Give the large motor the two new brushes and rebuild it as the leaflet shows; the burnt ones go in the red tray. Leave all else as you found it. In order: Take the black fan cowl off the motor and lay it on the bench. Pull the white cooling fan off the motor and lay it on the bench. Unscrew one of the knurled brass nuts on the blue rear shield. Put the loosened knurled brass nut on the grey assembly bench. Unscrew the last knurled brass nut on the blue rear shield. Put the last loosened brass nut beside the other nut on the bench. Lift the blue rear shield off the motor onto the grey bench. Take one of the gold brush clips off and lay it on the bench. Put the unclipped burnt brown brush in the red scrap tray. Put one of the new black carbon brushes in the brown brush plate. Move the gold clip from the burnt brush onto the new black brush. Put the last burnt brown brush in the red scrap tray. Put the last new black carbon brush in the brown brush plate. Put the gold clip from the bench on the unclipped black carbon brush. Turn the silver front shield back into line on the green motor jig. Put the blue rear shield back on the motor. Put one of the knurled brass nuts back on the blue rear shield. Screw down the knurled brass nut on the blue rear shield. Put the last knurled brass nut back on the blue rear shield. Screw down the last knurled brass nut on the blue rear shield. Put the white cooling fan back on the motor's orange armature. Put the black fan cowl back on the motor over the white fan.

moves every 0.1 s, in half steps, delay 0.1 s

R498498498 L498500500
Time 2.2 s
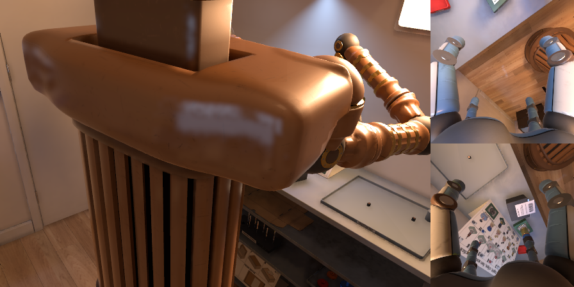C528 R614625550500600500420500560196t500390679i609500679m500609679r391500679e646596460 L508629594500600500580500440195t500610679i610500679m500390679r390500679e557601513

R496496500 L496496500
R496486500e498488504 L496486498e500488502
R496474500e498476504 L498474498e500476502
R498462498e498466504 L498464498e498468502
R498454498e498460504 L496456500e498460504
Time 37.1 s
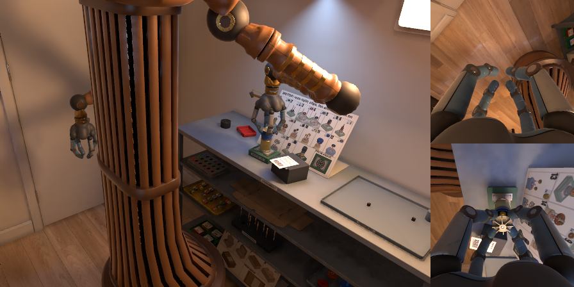C528 R566664607504600500600496499038t500473678i529501678m500530679r470501678e605589512 L340724635500600500563500578030t500525679i524500679m500475679r475500679e426620680

R500498498501500492500m500499499
Rt500499500
hold
Rt500501500i499501500m500497499r501500500
Rt500503499i496501498m499494497r504501498
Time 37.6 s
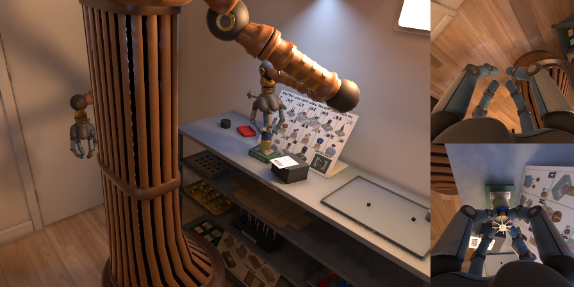C528 R566664607510599500599490499040t500472678i530500678m500531679r470500678e606589514 L340724635500600500563500578030t500525679i524500679m500475679r475500679e426620680

R500498498500500502500t500505498i493501497m499491496r506501497
R500498498499500508500i494500498m500492497r505500498
R502496496499500512500i496500498m500493497
R502492496501500512500t500503499
R502490498501500510500t500506498i492500497m500490496r508500497
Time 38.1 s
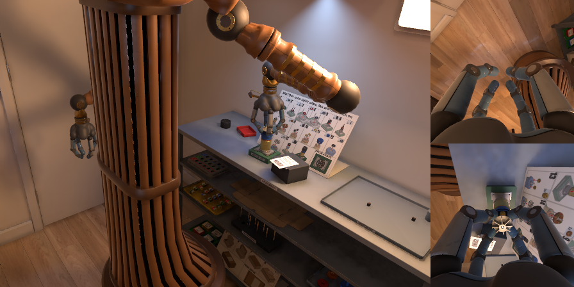C528 R566664607505600500600495499037t500473678i528500678m500530678r471501678e605589512 L340724635500600500563500578030t500525679i524500679m500475679r475500679e426620680

R500488498t500507497i491500496m500489495r509500496
R498484498
R498488498t500503499i495500498m500495498r505500498
R500494498m500498500r502500500e506492504
Rt500494503i508500504m500509505r492500504
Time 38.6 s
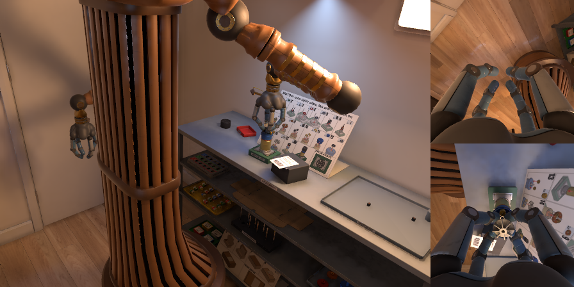C528 R566661606500600500600500499020t500480675i520500674m500519673r479500674e606589510 L340724635500600500563500578030t500525679i524500679m500475679r475500679e426620680

Rt500496502i504500503m500504503r496500503
Rt500494503i508500504m500507504r494500504
Rm500504502
Rt500497501
hold
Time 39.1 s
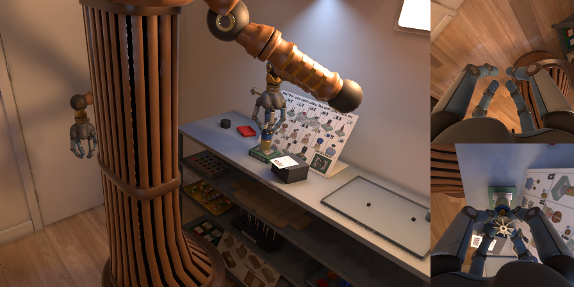C528 R566661606500600500600500499033t500474679i527500678m500526678r473500679e606588510 L340724635500600500563500578030t500525679i524500679m500475679r475500679e426620680

hold
hold
hold
R498488498
R498478498
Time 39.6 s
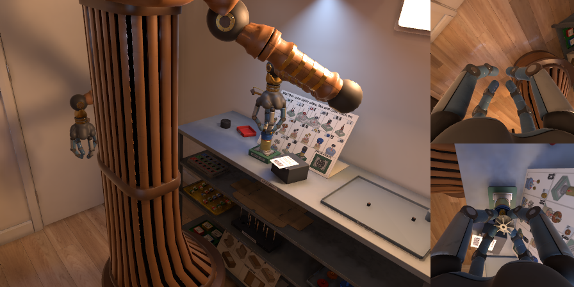C528 R566661607500600500600500499036t500472679i528500679m500527679r473500679e606588510 L340724635500600500563500578030t500525679i524500679m500475679r475500679e426620680

R500506498
hold
hold
hold
hold
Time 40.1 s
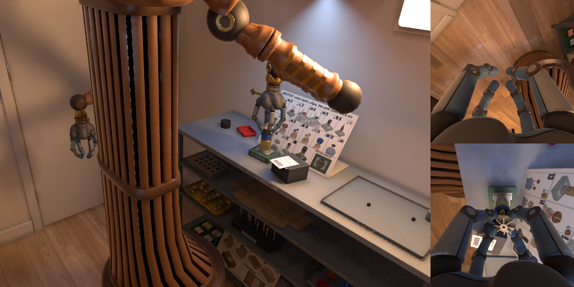C528 R566661607500600500600500499036t500472679i528500679m500527679r473500679e606588510 L340724635500600500563500578030t500525679i524500679m500475679r475500679e426620680

R500488496
R500476496
R500464498
R496456500e511480509
R483460509500502500500e508486525
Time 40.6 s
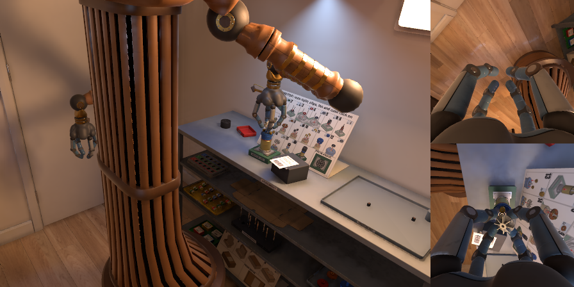C528 R566656606500600500600500499036t500472679i528500679m500527679r473500679e607587510 L340724635500600500563500578030t500525679i524500679m500475679r475500679e426620680

R466474521500504500500e500500542
R443488537500506500500e492514566
R426500548500508500500e483524583
R421520551500508500500e475532584
R426540546500506500500e469536576
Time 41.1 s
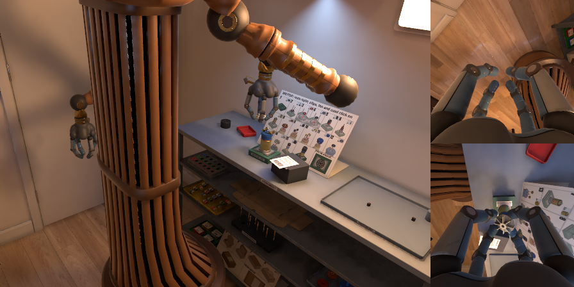C528 R555651615500600500600500495036t500472679i528500679m500528679r473500679e606588524 L340724635500600500563500578030t500525679i524500679m500475679r475500679e426620680

R443564535e467540551
R458582524e467542529
R468592517e469540515
R475596514e469538511
R479594512e471536508
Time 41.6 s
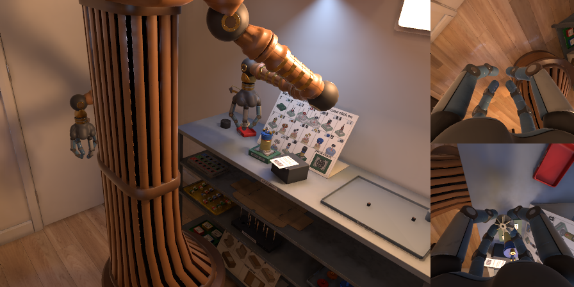C528 R540669625500600499600500492036t500472679i528500679m500528679r473500679e597598538 L340724635500600500563500578030t500525679i524500679m500475679r475500679e426620680

R481590510e471534506
R492576505e478528498
R498560498e485520493
R502540496e491514493
R500524496e494508496
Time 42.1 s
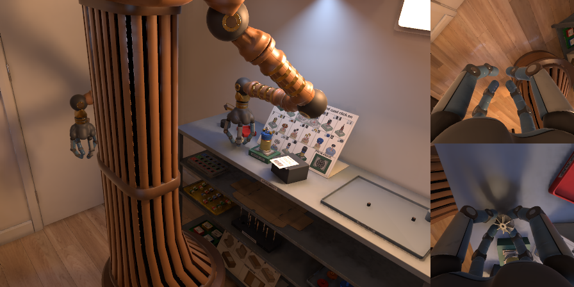C528 R536692627500600499600500492036t500472679i528500679m500528679r473500679e590606540 L340724635500600500563500578030t500525679i524500679m500475679r475500679e426620680

R502510496e498504498
R500502498t500497500i503500500m500503500r497500500e500500498
Rt500491500i508500500m500509500r490500500
Rt500483500i513500500m500514500r483500500
Rt500484499r483500499
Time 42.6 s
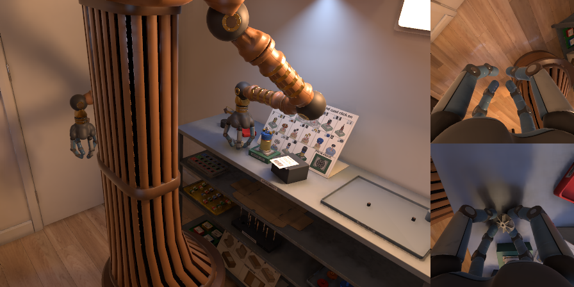C528 R536695627500600500600500492042t500469679i531500679m500531679r470500679e590607540 L340724635500600500563500578030t500525679i524500679m500475679r475500679e426620680

Rt500488499r486500499
Rt500498500r496500500
Rt500504501i502499500r503500501
Rt500505501m500502501
hold
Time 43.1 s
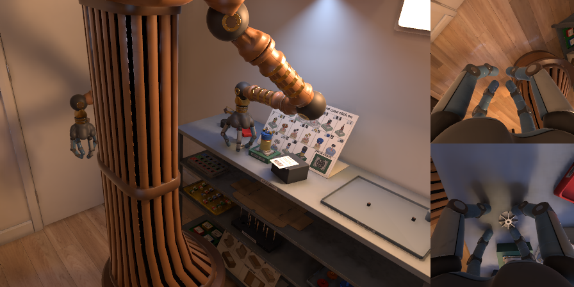C528 R536695627500600500600500492067t500455678i541500679m500541679r454500678e590607539 L340724635500600500563500578030t500525679i524500679m500475679r475500679e426620680

Ri499500500m501500500r501500500
Rt500501500i500501500r502500500
Rm500501500
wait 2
R500482498
R500462498
R500444498e514482503
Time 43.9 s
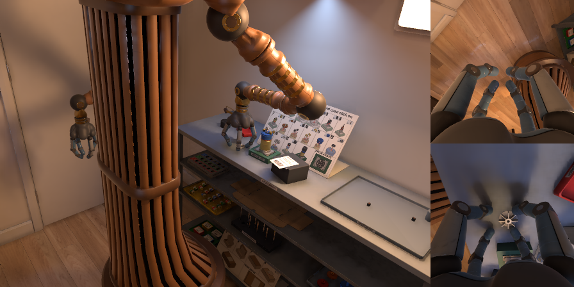C528 R536694627500600500600500492064t500458679i542500679m500542679r459500679e590607539 L340724635500600500563500578030t500525679i524500679m500475679r475500679e426620680

R500434496m500499500e517478508
R500444498e513482507
R500460498r499500500e507488507
R498478498e503492506
hold
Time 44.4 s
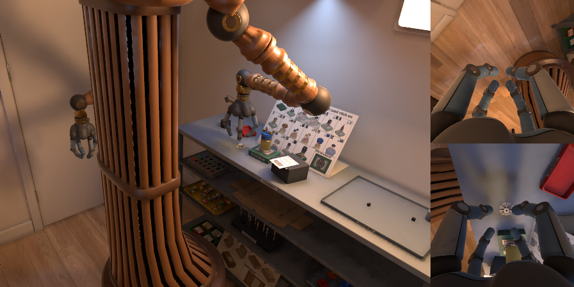C528 R536679627500600500600500492064t500458679i542500679m500541679r459500679e593603540 L340724635500600500563500578030t500525679i524500679m500475679r475500679e426620680

hold
hold
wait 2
R502498498
hold
hold
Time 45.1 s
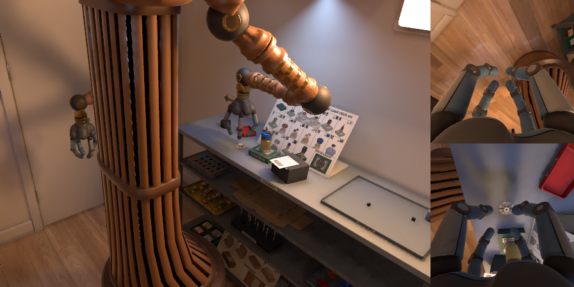C528 R536678627500600500600500492064t500458679i542500679m500541679r458500679e594602541 L340724635500600500563500578030t500525679i524500679m500475679r475500679e426620680

hold
Rt500496501i505500502m500504501r495500502
Rt500484504i524500505m500520505r477500505
Rt500459506i559500503m500539505r441500503
Rt500445501i581500488m500549503r420500488
Rt500457497i568500480m500541497r432500480
Rt500475494m500530494
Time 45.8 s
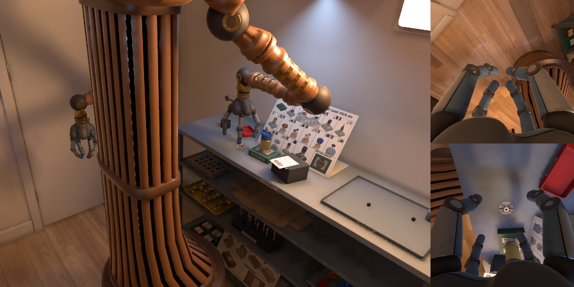C528 R536678627500600500600500492142t500417685i599500683m500578685r402500683e594602541 L340724635500600500563500578030t500525679i524500679m500475679r475500679e426620680

Rt500490497i516500490m500518495r484500490
Rt500494498i513500490r486500489
Rt500496499i510500492
hold
R504496494500498500500t500509500m500495500
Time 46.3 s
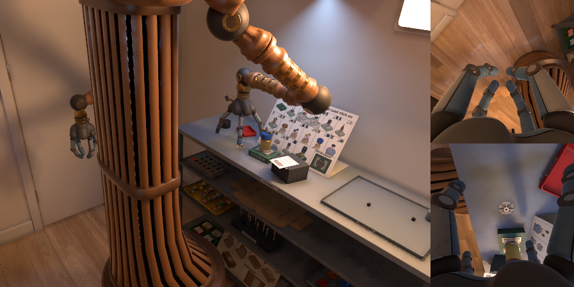C528 R536678627500600500600500492196t500390679i643500660m500610679r356500660e594602541 L340724635500600500563500578030t500525679i524500679m500475679r475500679e426620680

R511490489500492500500t500514500m500489500
R522482480500484500500m500489500
R534474473500476500500t500507499m500490499
R541468469500470500500t500505500m500490499e539456471
R545464466500466500500t500505500m500489500e541448469
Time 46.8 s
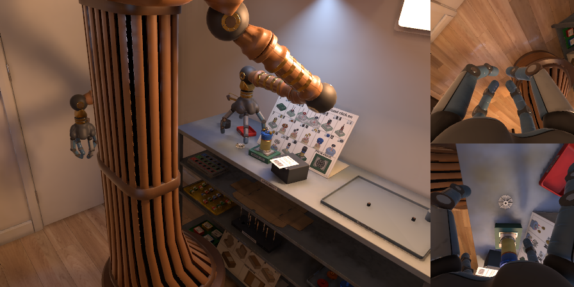C528 R541675624500600500600500504173t500404679i645500658m500596679r354500657e598598537 L340724635500600500563500578030t500525679i524500679m500475679r475500679e426620680

R547464464500466500500t500506500m500488500e539448465
R545464466500468500500t500507500m500488500e535450465
R545464466498468500500t500507500m500488500e531450465
R545464466498466500500t500508500m500488500e529448464
R545464464498466502500t500508500m500488500e527446462
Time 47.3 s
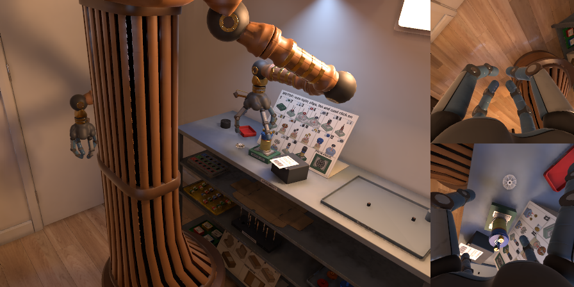C528 R554665615500600501594499535145t500414679i645500658m500578679r354500657e608584526 L340724635500600500563500578030t500525679i524500679m500475679r475500679e426620680

R545464464498466502500t500508500m500488500e526446460
R545466466500468500500t500508500m500488500e522448460
R541468469500470500500t500508500m500488500
R534472473500476500500t500509500m500488500
R526480480500484500500t500512500m500488500
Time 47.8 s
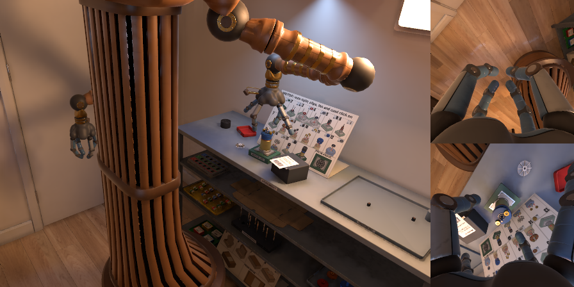C528 R566656606500600501577500563113t500427679i645500658m500560679r354500657e614569515 L340724635500600500563500578030t500525679i524500679m500475679r475500679e426620680

R515488487498490500500t500512500m500488500
Rt500512500m500488500
Rt500512500m500488500
Rt500512500m500487500
Rt500512500m500487500
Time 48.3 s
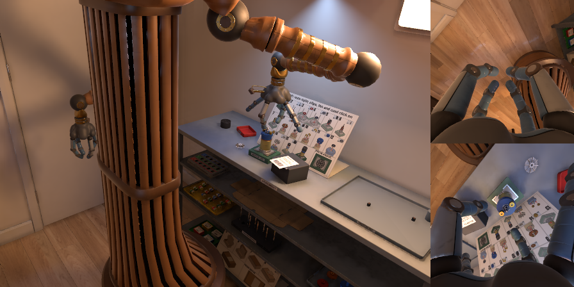C528 R570653603500600500571500570076t500446679i645500658m500542679r354500657e615565511 L340724635500600500563500578030t500525679i524500679m500475679r475500679e426620680

Rt500512500m500487500
Rt500512500m500487500
Rt500512500m500493499
Rt500512500m500494499
Rt500513500
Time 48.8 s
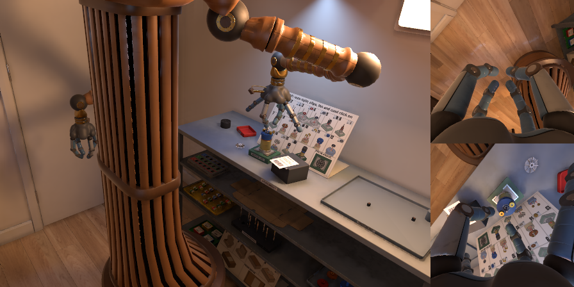C528 R569653603500600500572500570038t500466679i645500658m500524679r354500657e615566511 L340724635500600500563500578030t500525679i524500679m500475679r475500679e426620680

Rt500501499m500495499r501500501
Rt500503497i496500504m500492496r505500504
Rt500501500i501500500m500499500r500499500
Rt500506499i499500501m500498499r500500501
Rt500507498i497500502m500495497r505500505
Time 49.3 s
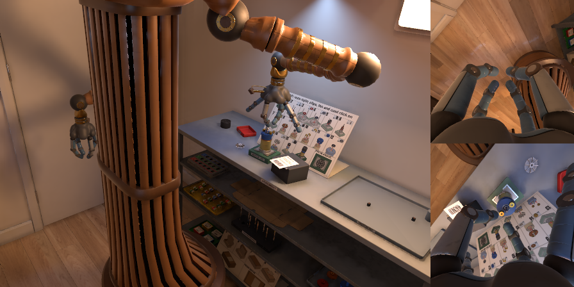C528 R569653603500600500572500570021t500476678i644500659m500516677r357500660e615566512 L340724635500600500563500578030t500525679i524500679m500475679r475500679e426620680

Rt500508497i492500506m500492496
Rt500497502i504500497m500504502r498500498
Rt500497502i507500494m500503502r495500495
Rt500497503i506500495m500508504r495500496
Rt500500501i505500496r495500496
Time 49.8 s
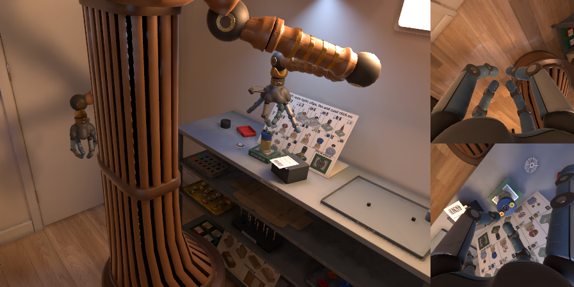C528 R569653603500600500572500570017t500479678i640500663m500516677r359500662e615566512 L340724635500600500563500578030t500525679i524500679m500475679r475500679e426620680

Rr497500497
Rr496500496
Ri504500496
Rr498500498
Ri504500496
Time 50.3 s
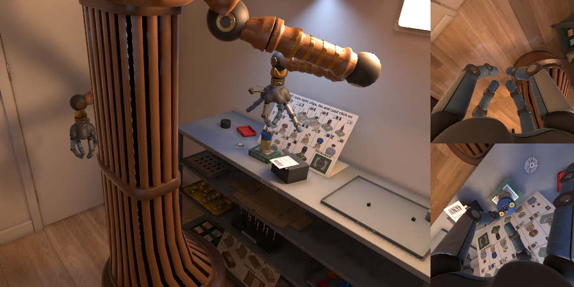C528 R569653603500600500572500570022t500479679i643500660m500520679r355500658e615566512 L340724635500600500563500578030t500525679i524500679m500475679r475500679e426620680

hold
R498500498500502500500
R500502498500510500500
R500504496502520500500
R500506496502528500500
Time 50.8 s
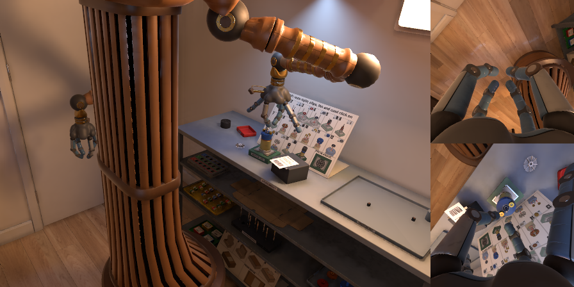C528 R569654603500600500575500566022t500479679i643500660m500520679r354500657e615566511 L340724635500600500563500578030t500525679i524500679m500475679r475500679e426620680

R500508496500534500500e495518494
R500508496500538500500
R500510496500538500500
R500510498500538500500
R500508498500538498500
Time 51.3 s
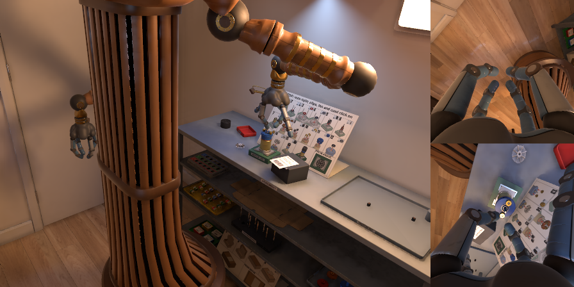C528 R570656603499600500593501537022t500479679i643500660m500520679r354500657e613573509 L340724635500600500563500578030t500525679i524500679m500475679r475500679e426620680

R500508496500538498500
R498510496500536500500e490522495
R500510496500534500500
R500508498500528500500
R498510498500520500500
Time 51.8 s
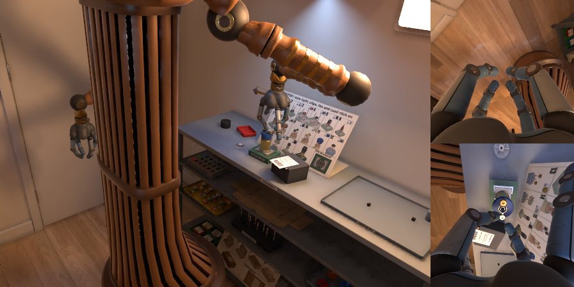C528 R570659603500600500600500503022t500479679i643500660m500520679r354500657e610580507 L340724635500600500563500578030t500525679i524500679m500475679r475500679e426620680

R498514498500512498500
R498520496
R500518496
R500510498
hold
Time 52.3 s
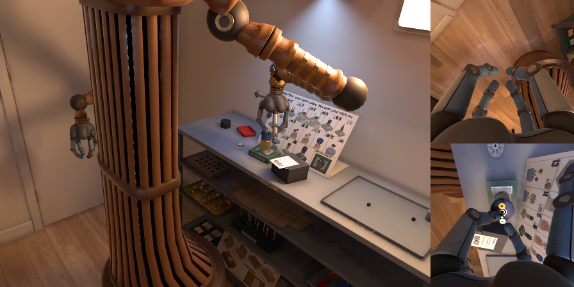C528 R570663603500600500600500495022t500479679i643500660m500520679r354500657e608584506 L340724635500600500563500578030t500525679i524500679m500475679r475500679e426620680

Rt500502500i503500497m500498500
Rt500505500m500495500
hold
Rt500499500m500495500
Rt500502499m500497499
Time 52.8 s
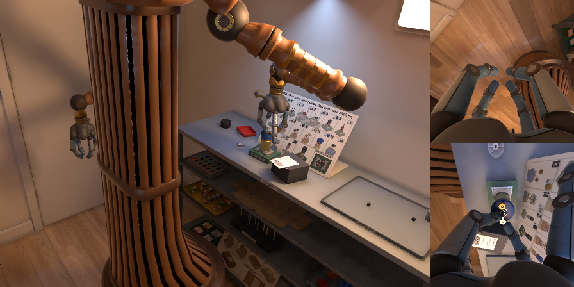C528 R569663603500600500600500495015t500483679i642500661m500517679r354500657e608584506 L340724635500600500563500578030t500525679i524500679m500475679r475500679e426620680

Rt500508496i502500498m500489494r503500503
Rt500515492i498500501m500480487r506500505
Rt500521488i495500504m500472481r508500506
Rt500518489i494500505r508500506
R498498500502500500500i495500503r508500506
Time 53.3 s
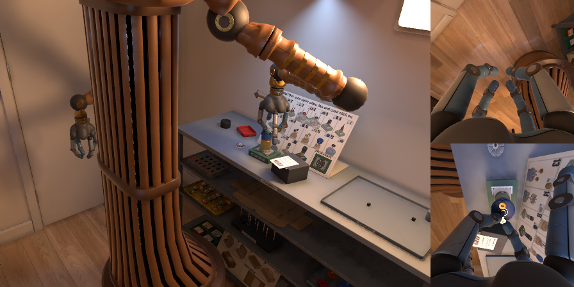C528 R570664602500600500600500495008t500486677i635500667m500514678r361500663e608584506 L340724635500600500563500578030t500525679i524500679m500475679r475500679e426620680

Ri496500502r508500505
Ri496500502r508500505
R500498500i492500505r508500505
Ri492500505r508500505
Ri492500504r508500504
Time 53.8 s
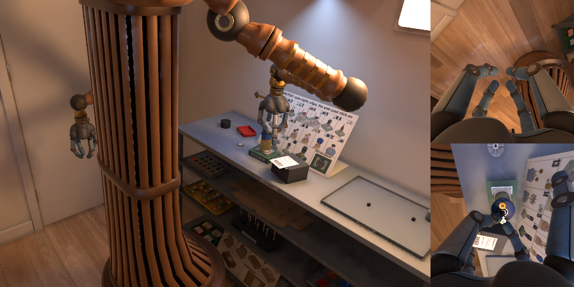C528 R570663603500600500600500495008t500486677i626500672m500513678r373500671e608584506 L340724635500600500563500578030t500525679i524500679m500475679r475500679e426620680

R498498500500496500500i496500502r508500504
R498498500500462500500i497500501r507500504e515470511
R500498500500420500500i496500502r505500503
R498498500500402500500e530434525
R498498498502398500500
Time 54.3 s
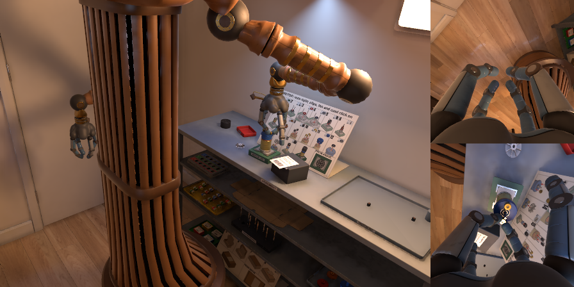C528 R570664603500600500594500535008t500486677i618500676m497513677r383500677e611578508 L340724635500600500563500578030t500525679i524500679m500475679r475500679e426619680

R498498498500398502500i498500501m505474482
R498498498500398502500e520438530
R498498498500400500500
R498498498500400500500e513442533
R498498498500422502500t500509495m502486492
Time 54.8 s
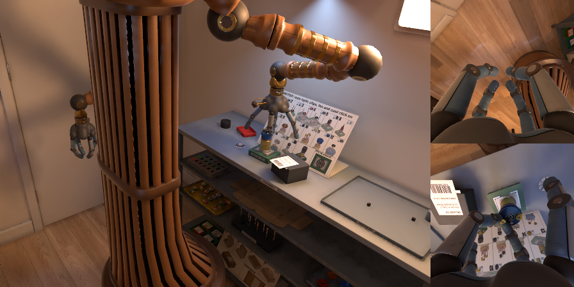C528 R570664603500600500524500597008t500486677i616500677m498513677r384500677e617561515 L340724635500600500563500578030t500525679i524500679m500475679r475500679e426620680

R498498498500462502500t500501500m499500500
Rt500499500m500501500
Rt500499499m500501499
Rt500498499m501501499
Rt500498499m501502499
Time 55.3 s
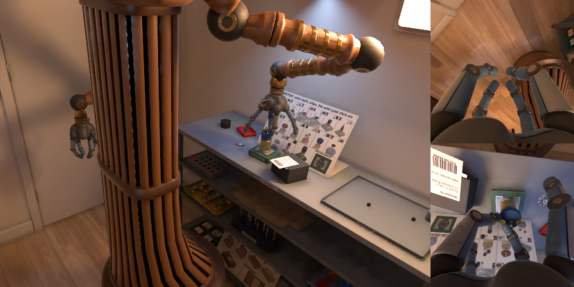C528 R570663603499600500497500600012t500484678i616500677m496516678r384500677e618555518 L340724635500600500563500578030t500525679i524500679m500475679r475500679e426620680

Rt500498500m501502500
Rt500499500
R500490498
R500476498
R500474498i506500497m501501500r494500497
R500486498t500499501i517500491m502502501r483500491
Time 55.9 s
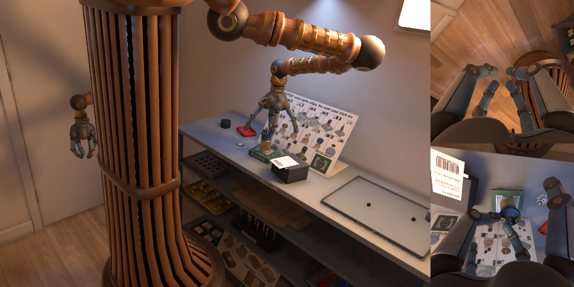C528 R570660603499600500498500600016t500482677i616500677m497518677r384500677e618554518 L340724635500600500563500578030t500525679i524500679m500475679r475500679e426620680

Rt500498501i521500487m502502501r480500489
Rt500498501i519500487r482500489
Ri513500490m501501501r489500491
R498498498500524500500t500504501i509500492m501496501r491500492e498510498
R498498498500564500500
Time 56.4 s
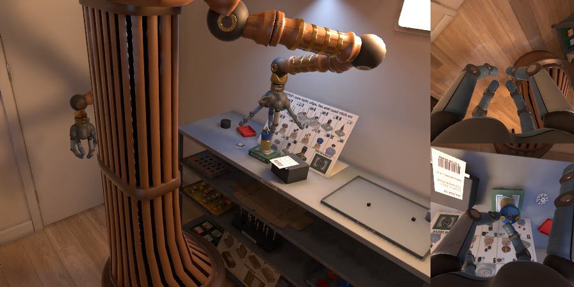C528 R570659603499600500500500600020t500480678i642500661m500520679r362500664e618553518 L340724635500600500563500578030t500525679i524500679m500475679r475500679e426620680

R498500496500592500500t500505500m500494500e490548477
R500500496500602498500t500506500m500494500
R500500498500602498500t500505500m500494499e486556477
R500498498500602500500t500505500m500493499
R500498498500602500500t500506499m500494499e480558478
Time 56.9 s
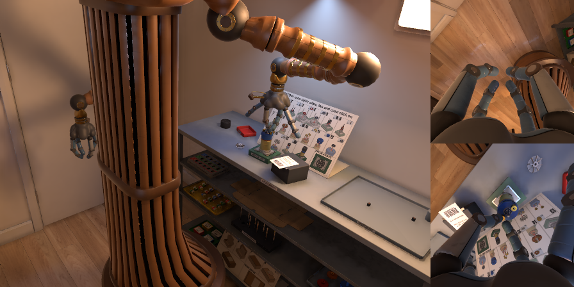C528 R570659603500600500578500563003t500489679i645500658m500511679r358500661e615566512 L340724635500600500563500578030t500525679i524500679m500475679r475500679e426620680

R498500498500600498500t500503498m500496498
R498502498500590498500t500506497i497500503m500492495r498500499
R498512498500554498500t500509495i494500505m500487492r503500502e485538491
R500518498500506498500i492500506r507500506e498508502
R500512498500454500500i492500506r508500506e513472511
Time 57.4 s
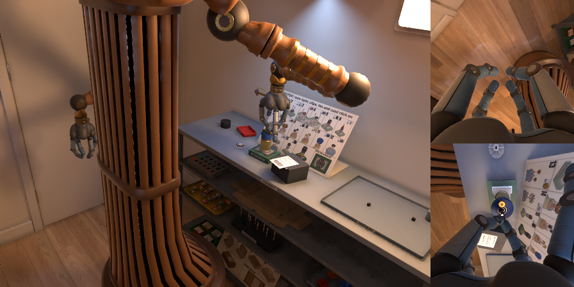C528 R570661603500600500600500496000t500493678i641500661m500507678r360500663e609581507 L340724635500600500563500578030t500525679i524500679m500475679r475500679e426620680

R498510498500414500500i492500506r508500506e522448520
R498510498500398500500i492500505r508500505e524442524
R496510498500394502500i492500505r508500505e522442526
R496510496500394502500i492500505r508500505e520440528
R498510496500396502500i493500504r508500505e516442529
